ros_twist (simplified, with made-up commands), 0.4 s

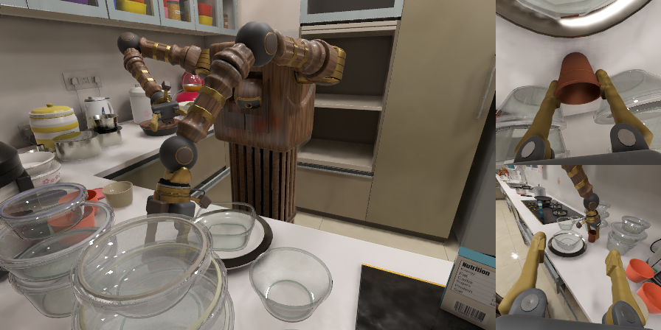R 367 -112 243, 50 85 -15, 85 -52 -13, 100. L 657 159 56, 38 5 -92, -14 99 0, 57. Camera 900 533 421, -76 -53 -38, -56 83 -2

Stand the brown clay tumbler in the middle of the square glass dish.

right_twist: {linear: {x: 0.000, y: 0.000, z: 0.000}, angular: {x: 0.00, y: 0.00, z: 0.00}}
right_gripper: {position: 0.100}
left_twist: {linear: {x: 0.001, y: 0.001, z: 0.054}, angular: {x: 0.00, y: 0.00, z: 0.00}}
left_gripper: {position: 0.044}
